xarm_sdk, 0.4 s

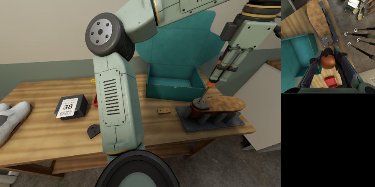R 506 -288 304, 3 -2 -100, -92 40 -3, 33. Base. Head -4 46. Camera 236 -5 498, 69 -5 -72, -7 -100 0
arm.set_servo_cartesian([505.9, -288.1, 304.0, -178.1, -0.6, -113.5])
arm.set_gripper_position(230)
base.move(0.0, 0.0, 0.0)
head.move(-3.9, 46.1)

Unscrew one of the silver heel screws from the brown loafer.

arm.set_servo_cartesian([508.0, -286.8, 302.1, -179.3, -1.7, -58.2])
arm.set_gripper_position(166)
base.move(-0.1, 0.1, 0.0)
head.move(-4.0, 46.0)
